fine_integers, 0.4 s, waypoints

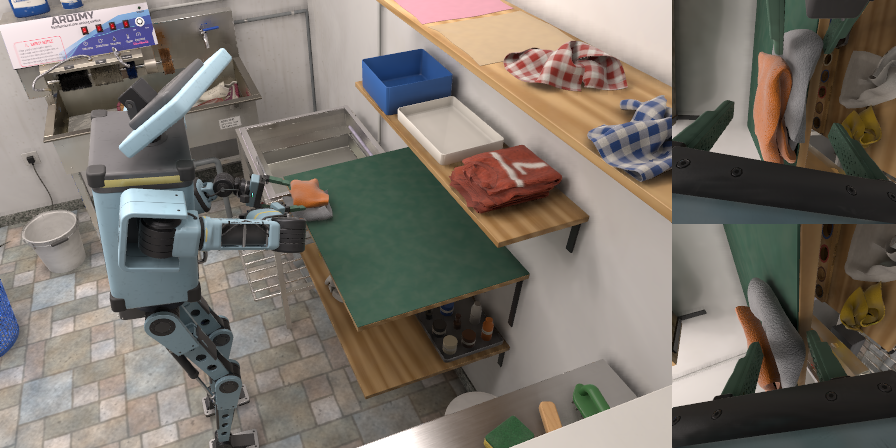R 421 117 908, 85 37 -37, -33 -16 -93, 52. L 384 213 935, 91 -23 -33, -32 8 -94, 110. Base. Camera 157 -1357 2092, 20 75 -64, 95 -30 -5
42067,11715,90802,-17053,10938,-7641,5184,38449,21274,93541,-12898,16658,-11792,11000,0,0,0

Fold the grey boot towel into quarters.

41844,11665,90323,-17057,10947,-7637,2778,38448,21307,93563,-12894,16657,-11795,11000,60,-1,0
